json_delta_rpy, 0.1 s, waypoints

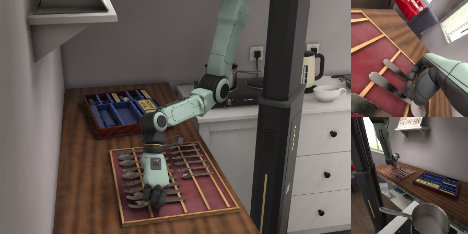R 113 576 12, 17 7 -98, -65 76 -6, 0, tips 22 44 128, 24 69 130, 8 52 78, -13 49 70. Base. Camera -508 1581 813, 44 -81 -39, -88 -48 0

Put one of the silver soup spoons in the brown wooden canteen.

{"arm": {"position": {"x": 0.0, "y": 0.1, "z": 5.5}, "thumb": {"thumb_x": 0.0, "thumb_y": 3.2, "thumb_z": -0.9}, "index": {"index_x": 0.4, "index_y": -2.4, "index_z": -1.0}, "middle": {"middle_x": 0.0, "middle_y": 1.0, "middle_z": -2.0}, "ring": {"ring_x": -1.0, "ring_y": 2.2, "ring_z": -1.4}}, "base": {"forward": 0.1, "left": 0.0, "turn_left": 0.1}}
